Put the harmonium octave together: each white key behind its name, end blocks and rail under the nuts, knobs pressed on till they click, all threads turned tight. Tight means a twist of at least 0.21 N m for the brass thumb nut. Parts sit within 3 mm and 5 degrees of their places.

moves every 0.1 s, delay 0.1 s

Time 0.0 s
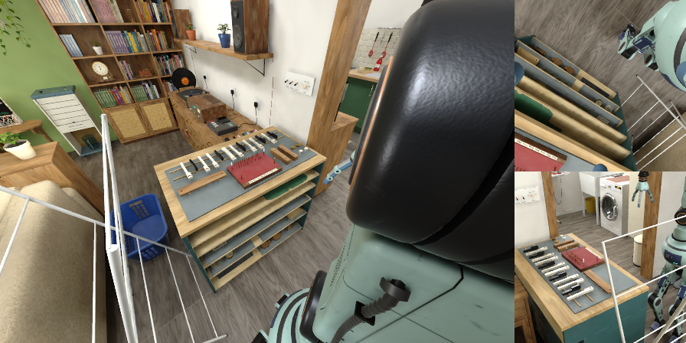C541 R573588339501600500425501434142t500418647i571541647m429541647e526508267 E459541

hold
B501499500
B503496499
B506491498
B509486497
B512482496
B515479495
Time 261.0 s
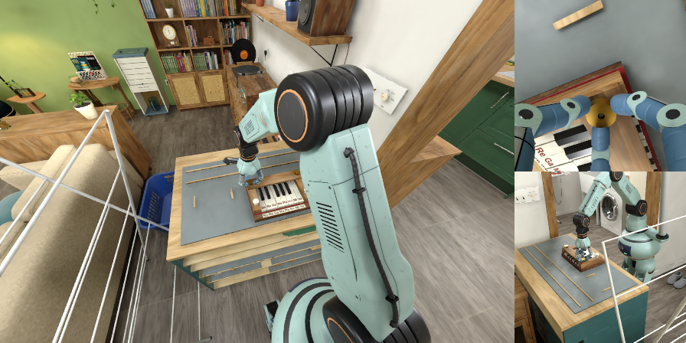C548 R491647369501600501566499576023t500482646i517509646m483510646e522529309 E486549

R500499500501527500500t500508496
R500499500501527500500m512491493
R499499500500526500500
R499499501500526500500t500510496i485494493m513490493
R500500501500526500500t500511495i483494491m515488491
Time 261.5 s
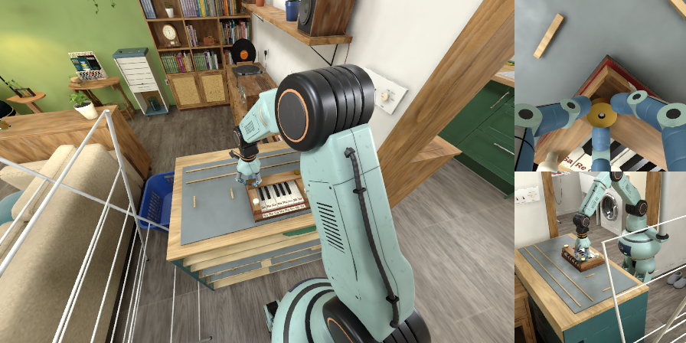C548 R491647369501600501594499535023t500482645i518509646m484511646e522529309 E486549

R500500501500526500500i482494491
R500499500500527500500i482497492m514487491
R500499500501527500500t500509496i483499493m513487492
R500499500501526500500i483501493m512487492
R500499500500526500500i483501494m511487493
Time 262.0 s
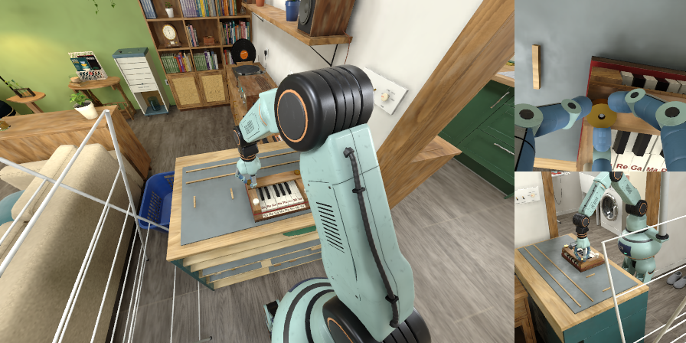C548 R491647369501600501599500486022t500483645i518506645m484512646e522529309 E486549

R500500500500527500500t500508496i484500494
R500500500500527500500i485499494m510487493
R500500500500527500500i486500494m509487493
R500500500500525500500i485500494m510486493
R500500500500516500500t500510496i483499493m511484492
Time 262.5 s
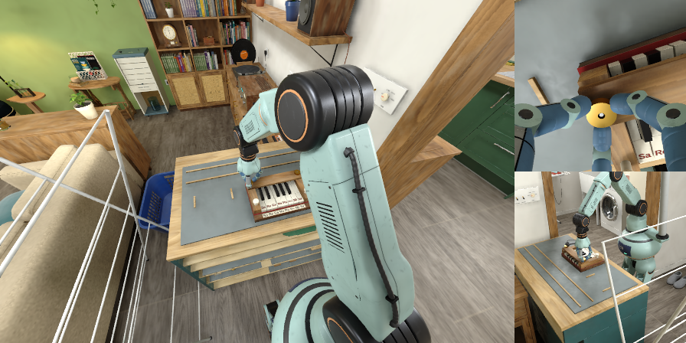C548 R491647370500600501580500440023t500482646i518509645m484512646e522529309 E486549

Rt500512495i481498492m514482490
Ri479498491m517487489
Rt500510496i481499492m516490491
Rt500507497i486500495m512493494
Rt500502499i495500498m504497498
Rt500499500i501500500m499500500
Rt500497500i502502500m497501500
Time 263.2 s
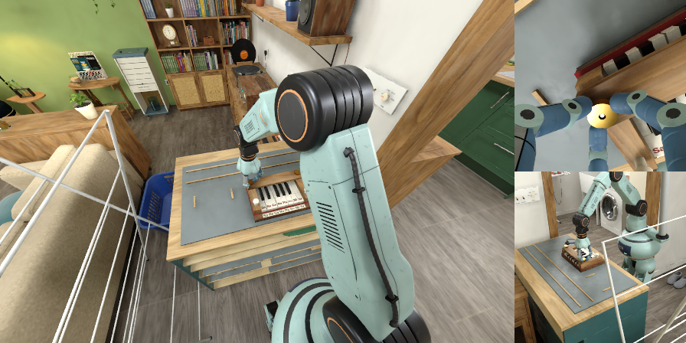C548 R491647370500600501571500430022t500483645i518508645m482508646e522529309 E486549

Rt500495500i503503500m495502500
Rt500489500i507507500m492505500
Ri507506501m495505501
Rt500494501i504504501
R500499500
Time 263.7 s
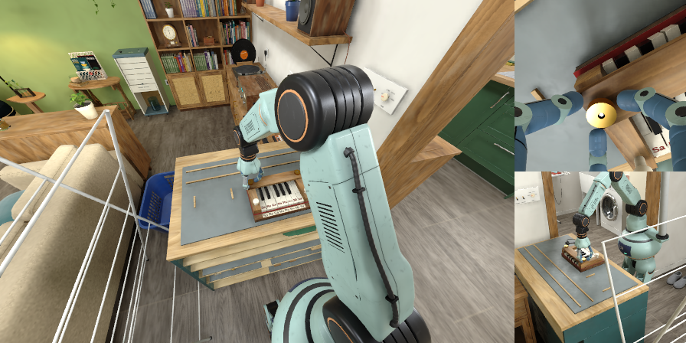C548 R491647369500600501571500430041t500472646i525513646m474512646e522529309 E486549

R500494500m500501500
R500487500m500501500
R500478500
R500471500
R500462500
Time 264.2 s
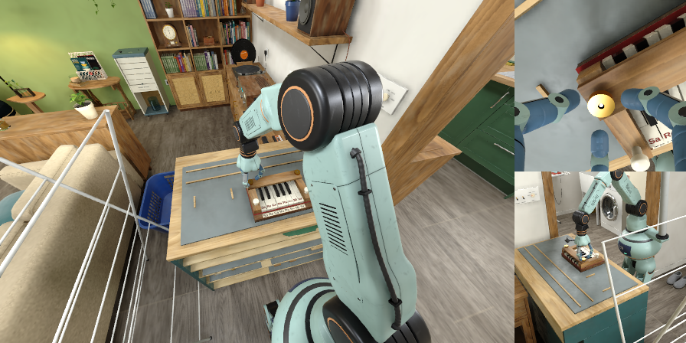C548 R491641369500600501571500430044t500470647i526515647m474514647e524527307 E486549

R500455500
R499452501
R499454500
R500461500
R500471500
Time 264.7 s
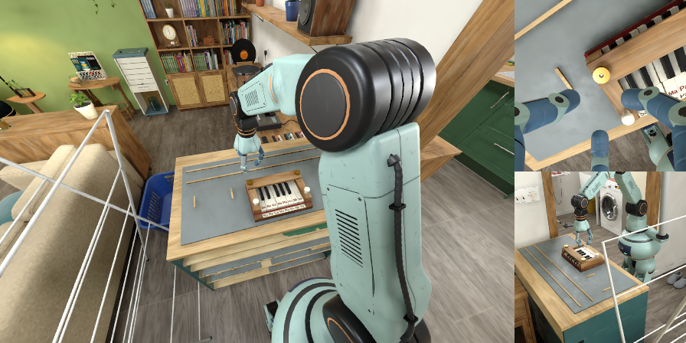C548 R491617370500600501571500430044t500470647i526515647m474515647e528520298 E486549

R500485501
R500495501
hold
hold
hold
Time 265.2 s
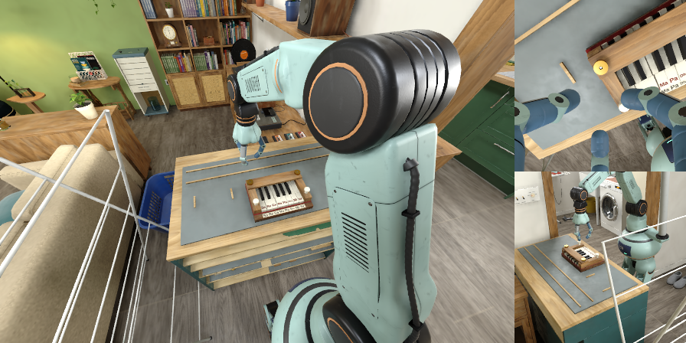C548 R491609370501600501571500429044t500470647i526515647m474515647e529518296 E486549

hold
hold
hold
hold
hold
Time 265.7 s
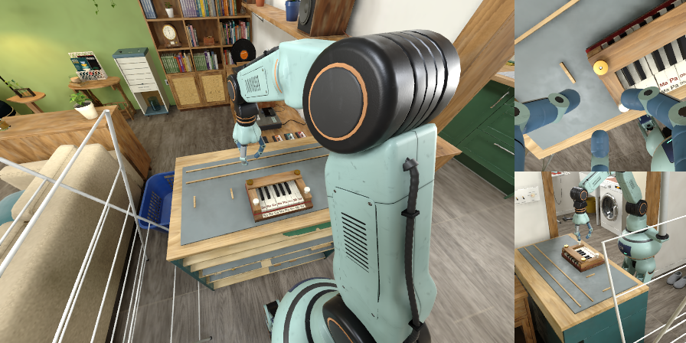C548 R491609370501600501571500429044t500470647i526515647m474515647e529518296 E486549

hold
hold
hold
hold
hold
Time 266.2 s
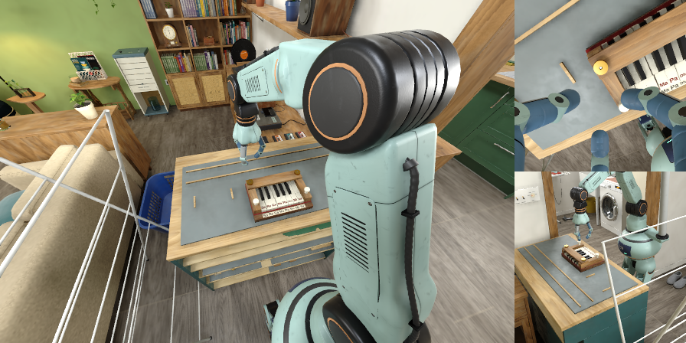C548 R491609370501600501571500429044t500470647i526515647m474515647e529518296 E486549

done
